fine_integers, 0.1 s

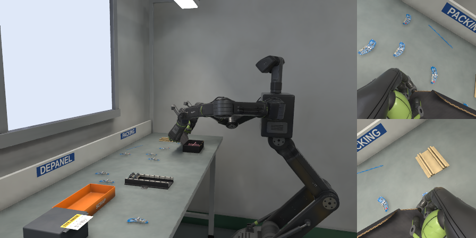R 591 -63 83, 6 81 -59, 63 -49 -61, 0, tips 17 37 106, 19 51 108, 7 44 64, -10 41 57, -21 41 52. L 593 118 86, 0 -81 -59, -66 -44 60, 0, tips 17 -37 106, 19 -50 108, 7 -44 64, -9 -41 57, -21 -41 52. Base. Camera 170 1749 444, 24 -96 -14, -97 -25 1
59092,-6267,8304,-21191,-7133,-4383,0,1709,3738,10581,1920,5056,10807,667,4443,6354,-981,4137,5667,-2140,4076,5173,59331,11759,8552,20864,-7872,4057,0,1745,-3690,10592,1932,-5009,10776,662,-4372,6416,-942,-4076,5727,-2149,-4099,5181,0,0,0

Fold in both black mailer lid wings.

58913,-6015,8419,-22576,-6361,-4623,0,1819,4197,10330,2031,4446,10434,664,4432,6352,-1020,4267,5591,-2117,4117,5135,59285,11544,8582,22365,-7065,4378,58,1862,-4234,10368,2036,-4435,10413,659,-4420,6333,-1042,-4159,5649,-2132,-4140,5137,4,-2,1
